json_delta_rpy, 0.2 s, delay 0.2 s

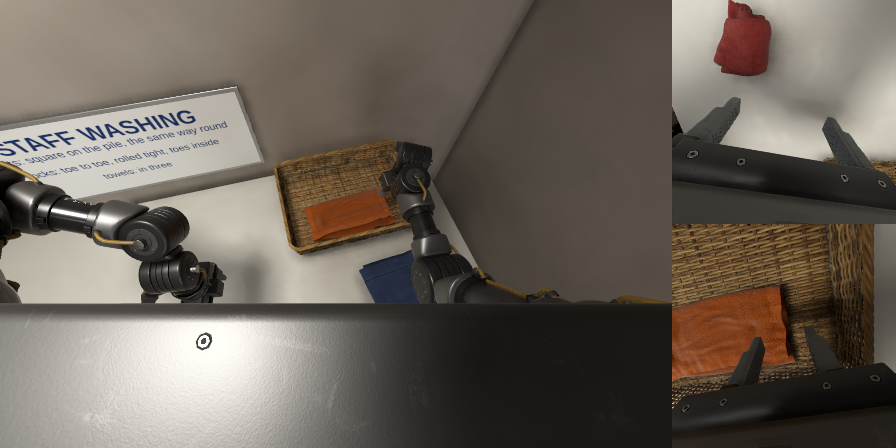R 596 -182 110, 19 6 -98, 28 -96 0, 52. L 239 299 152, -5 -1 -100, 100 7 -5, 105. Base. Head 0 63. Camera 113 0 818, 45 0 -89, 0 -100 0

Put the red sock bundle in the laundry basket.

{"left": {"position": {"x": -20.0, "y": 11.0, "z": -6.5}, "rotation": {"roll": 0.0, "pitch": -0.6, "yaw": -1.0}, "grip": 0.98}}
